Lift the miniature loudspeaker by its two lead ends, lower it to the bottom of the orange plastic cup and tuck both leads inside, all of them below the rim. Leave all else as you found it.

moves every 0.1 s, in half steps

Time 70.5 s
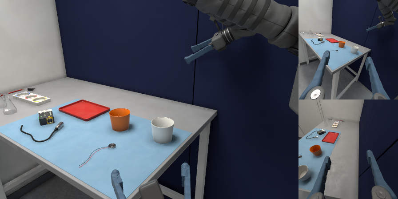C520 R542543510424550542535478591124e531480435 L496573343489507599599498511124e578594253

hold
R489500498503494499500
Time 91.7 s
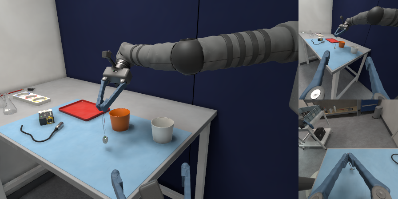C520 R454571424467559426408500540000e523526404 L496573343489507599599498511124e578594253

R515402533505500496500e495390516
R511412539505500496500e498402527
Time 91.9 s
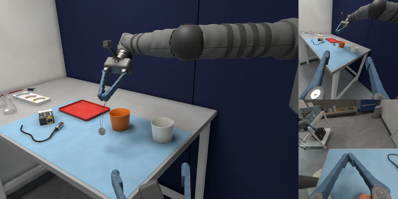C520 R455563427467560427409500541000e523516405 L496573343489507599599498511124e578594253

R511426551505498496500e500414542
R514446569505498496500e502430559
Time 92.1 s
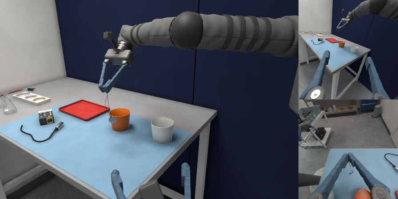C520 R456557431468561428409500540000e523509408 L496573343489507599599498511124e578594253

R517464585507500497500e502444574
R520480603e505458589
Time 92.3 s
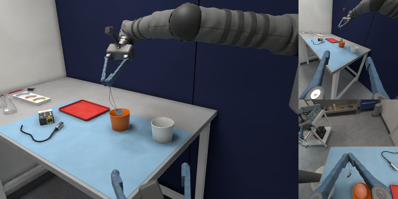C520 R458554438469563429408501540000e523504414 L496573343489507599599498511124e578594253

R521490616505500499500e507474600
R521498620505500499500
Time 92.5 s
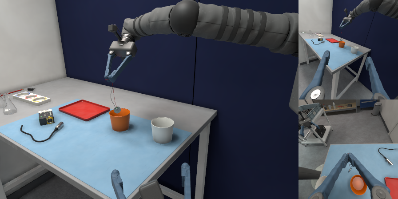C520 R459553448469564429408500540000e523501421 L496573343489507599599498511124e578594253

R520500615505500499500
R517500599504502498500
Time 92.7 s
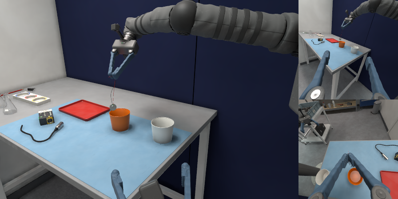C520 R461553457470565430408500540000e524501430 L496573343489507599599498511124e578594253

R517500585504502498500
R512500566
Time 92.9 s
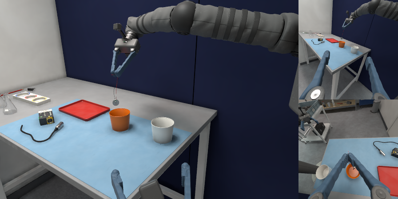C520 R462553464470566431409501540000e525501437 L496573343489507599599498511124e578594253

R509500547
R504500528503500499500
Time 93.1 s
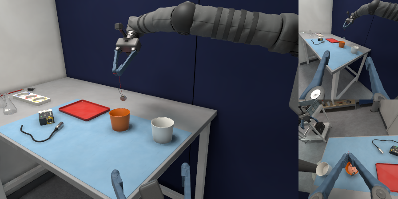C520 R463553468470566431409501541000e526502442 L496573343489507599599498511124e578594253

R503500514
hold
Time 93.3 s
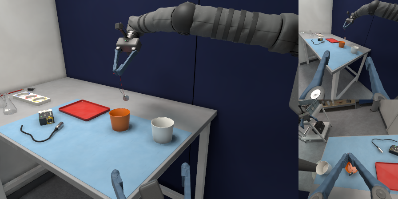C520 R463553469470567432409501540000e527502443 L496573343489507599599498511124e578594253

R501500503502502501500
R500500500
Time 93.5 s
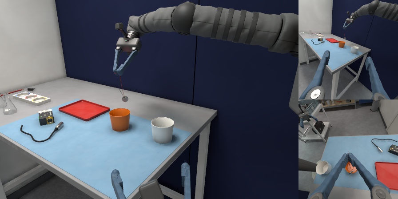C520 R463553469470567432409500541000e527502443 L496573343489507599599498511124e578594253

hold
hold
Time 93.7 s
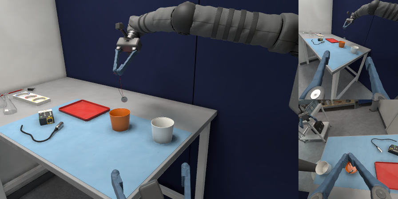C520 R463553469469567432409500541000e527502442 L496573343489507599599498511124e578594253

hold
R500500500
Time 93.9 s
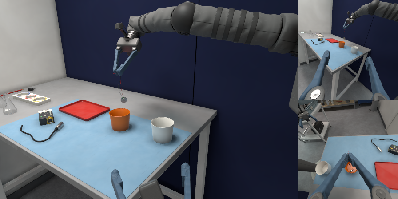C520 R463553469469567432409500541000e527502442 L496573343489507599599498511124e578594253

hold
hold
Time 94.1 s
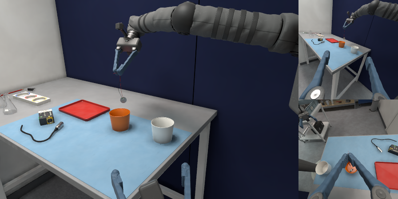C520 R463553469469567432409500541000e527502442 L496573343489507599599498511124e578594253

hold
hold
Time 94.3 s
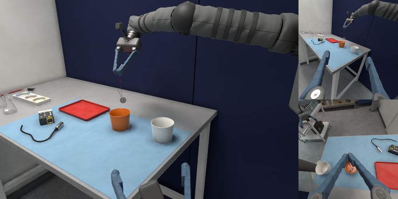C520 R463553469469567432409500541000e527502442 L496573343489507599599498511124e578594253

hold
hold
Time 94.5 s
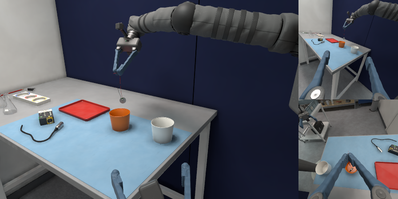C520 R463553469469567432409500541000e527502442 L496573343489507599599498511124e578594253

hold
hold
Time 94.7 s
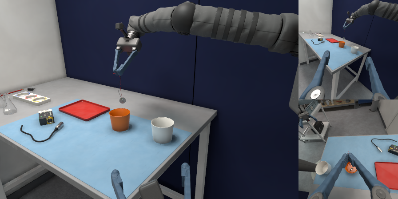C520 R463553469469567432409500541000e527502442 L496573343489507599599498511124e578594253

hold
hold
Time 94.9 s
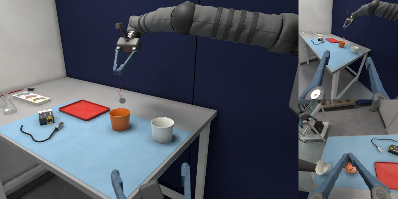C520 R463553469469567432409500541000e527502442 L496573343489507599599498511124e578594253

hold
hold
R495518492504500498500
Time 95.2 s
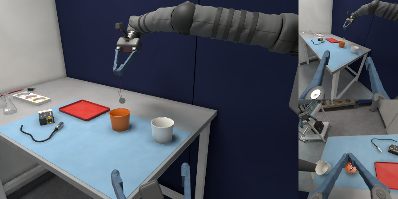C520 R463553469469567432409500541000e527502442 L496573343489507599599498511124e578594253

R492536486510500495500
R488566477520500491500
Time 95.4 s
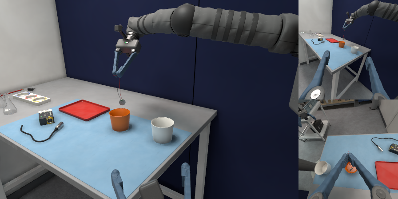C520 R462556468471569434409500541000e526503441 L496573343489507599599498511124e578594253

R489584475526498488500
R492594479529500487500
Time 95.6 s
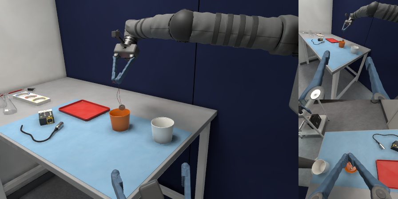C520 R462562466472574438409500541000e524507436 L496573343489507599599498511124e578594253

R495594485529500487500
R497588493528500489500e491572453
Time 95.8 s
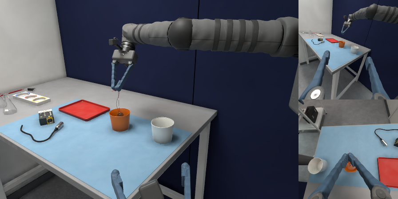C520 R461571464476581446409501541000e523513431 L496573343489507599599498511124e578594253

R499580497525500489500e495568462
R500574500522500490500e498564468
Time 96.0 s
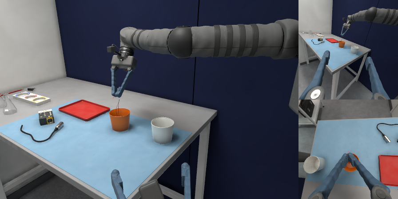C520 R461578464479585452409500541000e523519428 L496573343489507599599498511124e578594253

R500572500521500492500
R500572500521500492500
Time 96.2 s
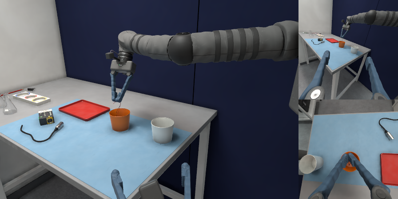C520 R461583464481588457409500541000e523523426 L496573343489507599599498511124e578594253

R501572503521500492500
R502572504517500491500
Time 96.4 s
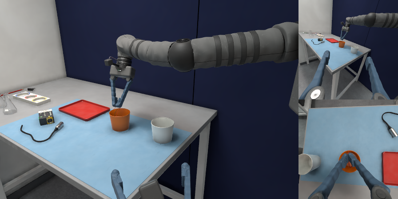C520 R461589464483591462409500541000e523528424 L496573343489507599599498511124e578594253

R505574508
R503574507507500497500
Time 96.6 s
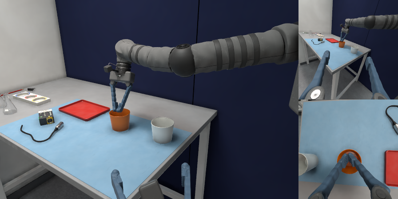C520 R461595465485592465409501541000e524532423 L496573343489507599599498511124e578594253

R502572504
R501558503
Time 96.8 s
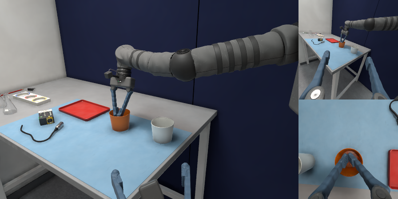C520 R461601465485593465409501541000e524536424 L496573343489507599599498511124e578594253

R502546501
R500528500
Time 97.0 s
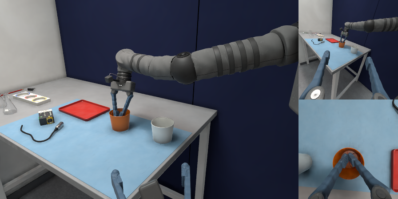C520 R462605465485593466409501541000e525538424 L496573343489507599599498511124e578594253

hold
hold
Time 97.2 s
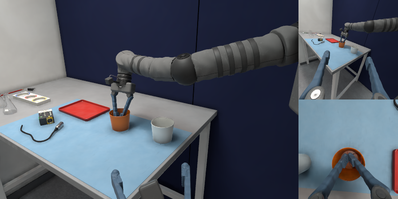C520 R462606465485593466409500541000e525539424 L496573343489507599599498511124e578594253

R500500500
hold
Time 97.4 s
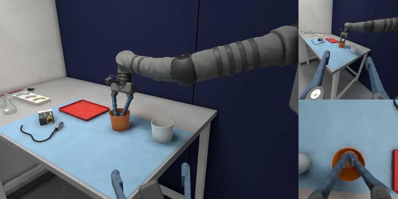C520 R461606465485593466409500541000e525539424 L496573343489507599599498511124e578594253

hold
hold
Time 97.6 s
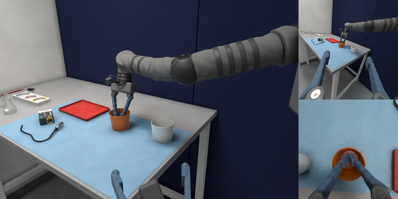C520 R462606465485593466409500541000e525539424 L496573343489507599599498511124e578594253

hold
R500500500500500500514
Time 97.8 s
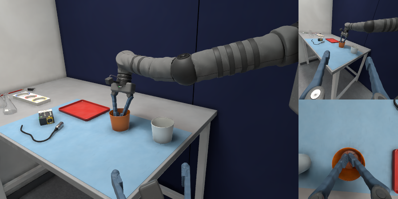C520 R462606465485593466409500541000e525539424 L496573343489507599599498511124e578594253

hold
hold
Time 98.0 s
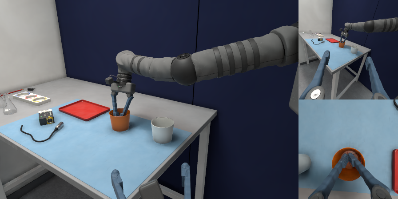C520 R462606465485593466409500541003e525539424 L496573343489507599599498511124e578594253

hold
hold
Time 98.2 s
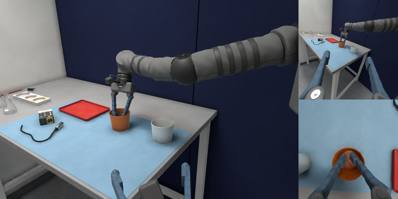C520 R462606465485593466409500541014e525539424 L496573343489507599599498511124e578594253

hold
R500496500
R502482504
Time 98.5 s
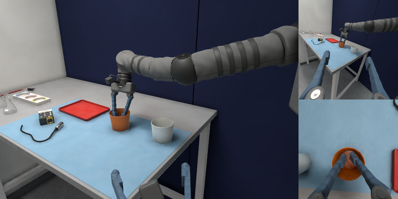C520 R462606465485593466409500541014e525539424 L496573343489507599599498511124e578594253

R504458512495500501505
R510424522484500507500
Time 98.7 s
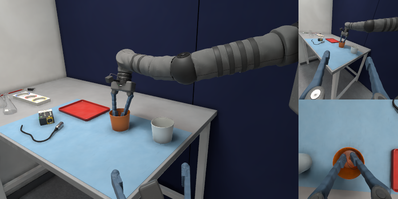C520 R462604466485593466409500541014e525538424 L496573343489507599599498511124e578594253

R514400534471500513540
R521388546461500518540
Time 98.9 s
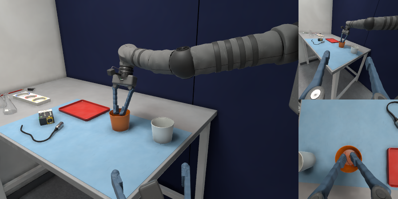C520 R463596468482590460409500541014e524533427 L496573343489507599599498511124e578594253

R523390551458500519540
R523404551462500517540
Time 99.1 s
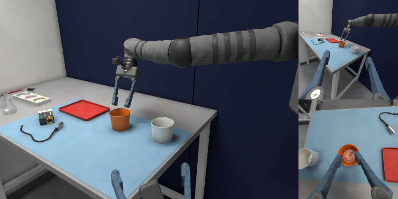C520 R465587472477583450409500541054e524525435 L496573343489507599599498511124e578594253

R517424541471500513540
R511454525481500507540
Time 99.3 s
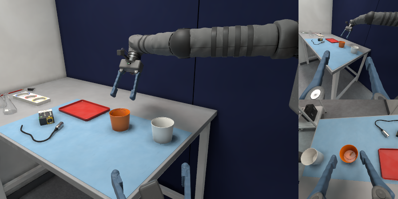C520 R466580476474577442409500541092e526520443 L496573343489507599599498511124e578594253

R505478510491500504532
hold
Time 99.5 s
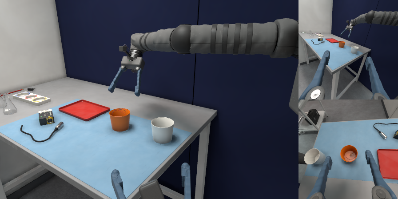C520 R467577478473574439409500541124e527518446 L496573343489507599599498511124e578594253

hold
hold
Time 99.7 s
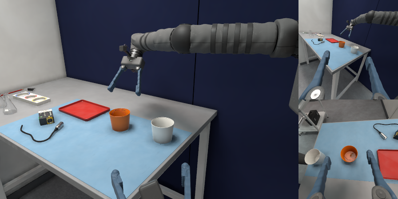C520 R467577477473574439409500541124e527518446 L496573343489507599599498511124e578594253

hold
hold
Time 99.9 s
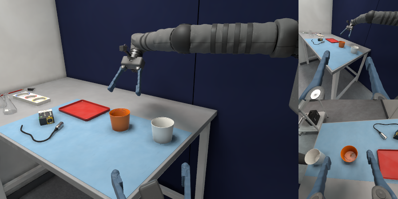C520 R467577478473574439409500541124e527518446 L496573343489507599599498511124e578594253

hold
hold
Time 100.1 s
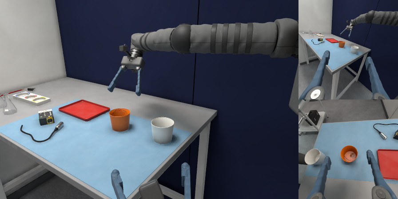C520 R467577478473574439409500541124e527518446 L496573343489507599599498511124e578594253

hold
hold
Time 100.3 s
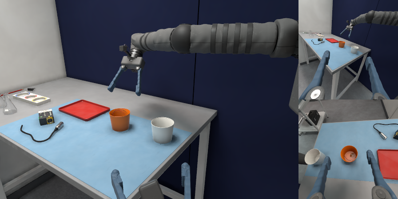C520 R467577478473574439409500541124e527518446 L496573343489507599599498511124e578594253

hold
R500504500508504495460
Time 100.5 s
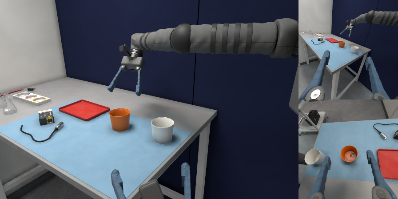C520 R467577478473574439409500541124e527518446 L496573343489507599599498511124e578594253

R499508497515510490460
R500514493522516483460
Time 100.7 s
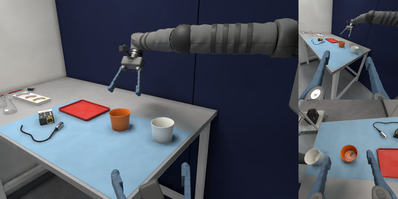C520 R467578478473577442410501543119e526518444 L496573343489507599599498511124e578594253

R499518490527518479460
R500522488531520476460e484532418
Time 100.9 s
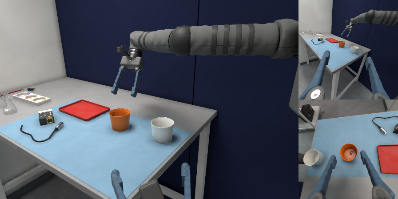C520 R467579477474582448412503548084e524519438 L496573343489507599599498511124e578594253

R500524488532520477460
R501526487532522477460
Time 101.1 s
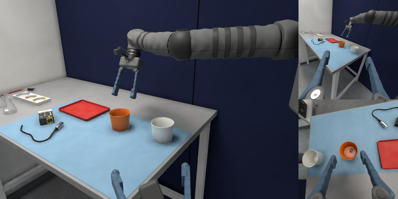C520 R467581476477588458415504553084e523522431 L496573343489507599599498511124e578594253

R501530487532522477460
R501532487532522477460
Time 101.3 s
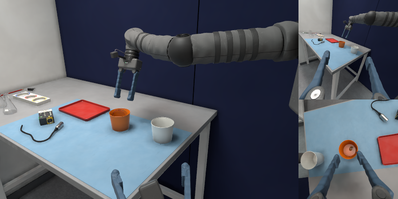C520 R467583475480592467419504559047e523525425 L496573343489507599599498511124e578594253

R500534488532522477460
R501536491532522477467
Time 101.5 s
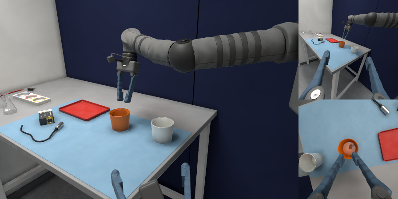C520 R467585474484595474422504563027e523529419 L496573343489507599599498511124e578594253

R501540494532522477500
R500538496527518479500
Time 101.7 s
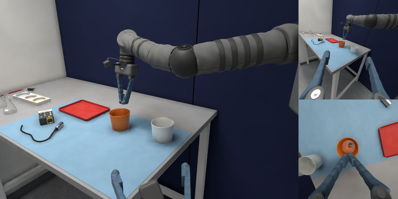C520 R467589473490599486427502569000e523532415 L496573343489507599599498511124e578594253

R500536496521514485500
R501526498512508491500
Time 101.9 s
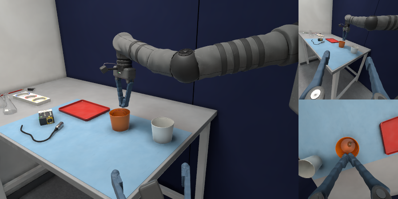C520 R467592473495600493431501572000e524535414 L496573343489507599599498511124e578594253

hold
hold
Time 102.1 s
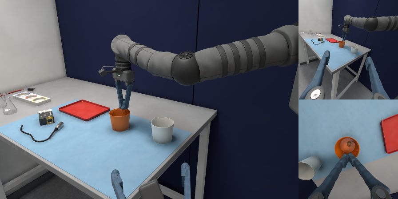C520 R467594473496600496432500573000e524536413 L496573343489507599599498511124e578594253

hold
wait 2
R500504500
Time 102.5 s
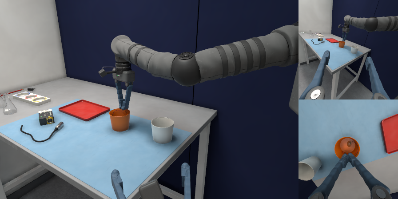C520 R467594473496600496432500573000e524537413 L496573343489507599599498511124e578594253

R500510500
R500514500
